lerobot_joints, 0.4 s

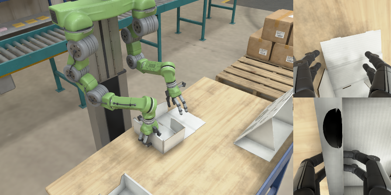R joints -21 -28 57 74 134 128 66, 398 -75 825, 0 0 -100, 1 100 0, 4, tips 19 -13 130, 18 7 130, -18 7 130, -18 -13 130. L joints -2 -56 51 111 138 113 -49, 325 210 867, 24 7 -97, 95 -23 22, 115, tips 18 66 146, 18 -66 147, -18 -66 146, -18 66 146. Torso joints 739. Base. Camera 1193 -727 1839, -64 52 -57, 66 75 -5
{"right_j1.pos": -20.9, "right_j2.pos": -27.9, "right_j3.pos": 56.7, "right_j4.pos": 73.6, "right_j5.pos": 134.5, "right_j6.pos": 128.1, "right_j7.pos": 65.6, "right_grip.pos": 3, "right_thumb_x.pos": 19.2, "right_thumb_y.pos": -12.8, "right_thumb_z.pos": 130.3, "right_index_x.pos": 18.4, "right_index_y.pos": 7.4, "right_index_z.pos": 129.6, "right_middle_x.pos": -18.4, "right_middle_y.pos": 7.3, "right_middle_z.pos": 129.8, "right_ring_x.pos": -18.4, "right_ring_y.pos": -13.1, "right_ring_z.pos": 130.3, "left_j1.pos": -1.9, "left_j2.pos": -56.1, "left_j3.pos": 51.0, "left_j4.pos": 111.2, "left_j5.pos": 138.4, "left_j6.pos": 112.9, "left_j7.pos": -48.8, "left_grip.pos": 91, "left_thumb_x.pos": 18.4, "left_thumb_y.pos": 65.8, "left_thumb_z.pos": 146.4, "left_index_x.pos": 18.4, "left_index_y.pos": -65.5, "left_index_z.pos": 146.7, "left_middle_x.pos": -18.4, "left_middle_y.pos": -65.7, "left_middle_z.pos": 146.4, "left_ring_x.pos": -18.4, "left_ring_y.pos": 65.9, "left_ring_z.pos": 146.2, "t1.pos": 738.7, "forward.pos": 0.0, "left.pos": 0.0, "turn_left.pos": 0.0}

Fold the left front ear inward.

{"right_j1.pos": -20.9, "right_j2.pos": -28.0, "right_j3.pos": 56.6, "right_j4.pos": 73.4, "right_j5.pos": 134.6, "right_j6.pos": 127.8, "right_j7.pos": 65.6, "right_grip.pos": 0, "right_thumb_x.pos": 18.7, "right_thumb_y.pos": 1.9, "right_thumb_z.pos": 119.7, "right_index_x.pos": 18.4, "right_index_y.pos": -14.2, "right_index_z.pos": 113.4, "right_middle_x.pos": -18.4, "right_middle_y.pos": -14.2, "right_middle_z.pos": 112.8, "right_ring_x.pos": -18.4, "right_ring_y.pos": 10.7, "right_ring_z.pos": 113.7, "left_j1.pos": -8.3, "left_j2.pos": -52.7, "left_j3.pos": 43.6, "left_j4.pos": 115.9, "left_j5.pos": 145.5, "left_j6.pos": 103.9, "left_j7.pos": -26.3, "left_grip.pos": 91, "left_thumb_x.pos": 18.4, "left_thumb_y.pos": 66.1, "left_thumb_z.pos": 146.6, "left_index_x.pos": 18.4, "left_index_y.pos": -65.6, "left_index_z.pos": 146.6, "left_middle_x.pos": -18.4, "left_middle_y.pos": -66.0, "left_middle_z.pos": 146.3, "left_ring_x.pos": -18.4, "left_ring_y.pos": 66.3, "left_ring_z.pos": 146.1, "t1.pos": 738.4, "forward.pos": -0.2, "left.pos": 0.1, "turn_left.pos": 0.0}
